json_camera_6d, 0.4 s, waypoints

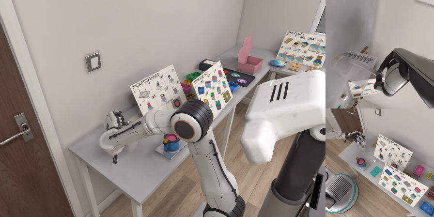R -186 80 1193, 53 -14 84, -83 -31 47, 0, tips 24 50 155, 26 80 157, 9 64 89, -14 61 80, -32 60 72. Base. Camera 879, 1 -83 -56
{"arm": {"position": [-0.186, 0.080, 1.193], "rotation": [-0.196, 0.938, 0.285, -0.827, -0.315, 0.466], "gripper": 0.000, "thumb": [0.024, 0.050, 0.155], "index": [0.026, 0.080, 0.157], "middle": [0.009, 0.064, 0.089], "ring": [-0.014, 0.061, 0.080], "little": [-0.032, 0.060, 0.072]}, "base": [0.000, 0.000, 0.000]}

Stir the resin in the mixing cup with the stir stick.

{"arm": {"position": [-0.155, 0.076, 1.197], "rotation": [-0.197, 0.938, 0.284, -0.825, -0.316, 0.468], "gripper": 0.000, "thumb": [0.024, 0.061, 0.150], "index": [0.028, 0.069, 0.151], "middle": [0.009, 0.064, 0.089], "ring": [-0.014, 0.061, 0.079], "little": [-0.031, 0.060, 0.072]}, "base": [0.000, 0.000, 0.000]}
